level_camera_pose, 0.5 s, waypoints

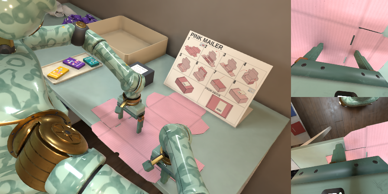R 135 710 459, 0 100 0, -73 0 69, 0. L 6 718 719, 0 100 0, -73 0 68, 100. Base. Camera 733, 6 62 78, 99 -10 0
R534678365500600500427500569000 L501680430500600500427500568100 B500500500

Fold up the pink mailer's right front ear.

R534681365499600500427500568000 L501681430500600500428500570100
